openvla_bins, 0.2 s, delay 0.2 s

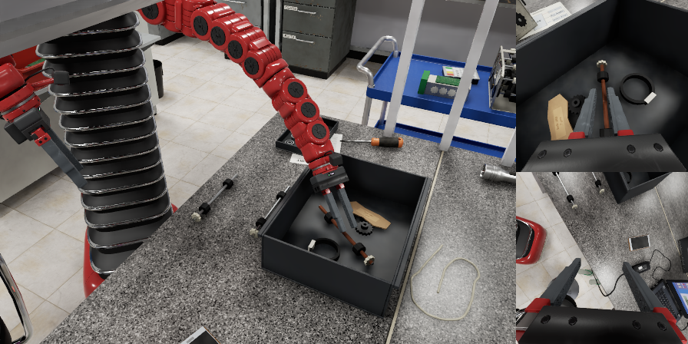R -334 1 753, 43 76 50, 45 30 -84, 80. L 216 128 982, 35 93 -13, -90 30 -32, 21. Camera 732, 1 -80 -59

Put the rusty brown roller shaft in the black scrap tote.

128 128 128 128 128 128 255 125 99 113 121 137 134 193
